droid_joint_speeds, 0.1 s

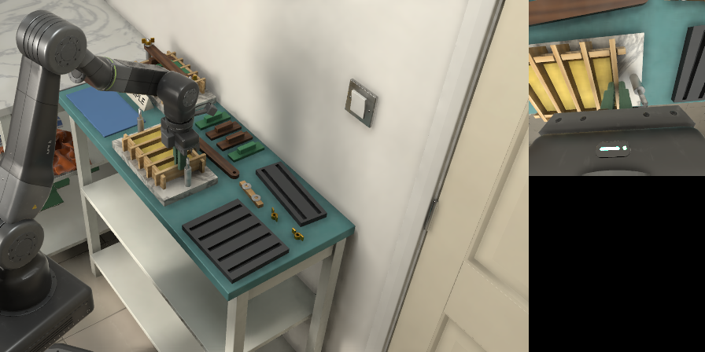R joints 2 32 89 0 59 15, 529 -79 69, 0 0 -100, -29 -96 0, 7. Torso joints 399. Base. Camera -471 -981 1234, 63 40 -66, 59 -80 7

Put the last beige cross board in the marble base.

[0.00, 0.02, 0.02, 0.00, -0.04, 0.00, 1.00, 0.000, 0.000, 0.000, 0.00]
